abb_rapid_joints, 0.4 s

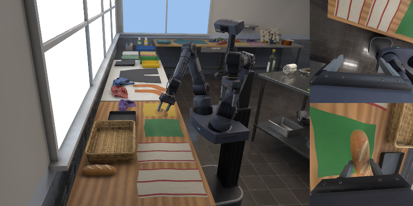R joints -34 25 -2 119 -50 37 -21, 426 -56 127, 39 0 -92, 92 0 39, 52. L joints 54 -20 12 83 -11 102 -45, 208 440 394, 0 0 -100, 0 -100 0, 110. Torso joints 490. Base. Camera 915 1566 905, -24 -89 -39, -97 25 2
T_ROB_R: MoveAbsJ [-34.2,25.0,-2.3,118.6,-50.2,36.8,-20.9], vmax, fine, tool0;
T_ROB_R: g_MoveTo 52.1;
T_ROB_L: MoveAbsJ [53.8,-19.6,12.4,83.2,-11.0,102.2,-45.2], vmax, fine, tool0;
T_ROB_L: g_MoveTo 110.0;
Set_torso [489.7];
Set_base [0.0,0.0,0.0];

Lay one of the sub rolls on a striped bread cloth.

T_ROB_R: MoveAbsJ [-34.2,24.9,-2.3,118.6,-50.2,36.8,-20.9], vmax, fine, tool0;
T_ROB_R: g_MoveTo 49.8;
T_ROB_L: MoveAbsJ [53.8,-19.6,12.5,83.2,-11.0,102.3,-45.2], vmax, fine, tool0;
Set_base [16.7,117.2,-2.9];
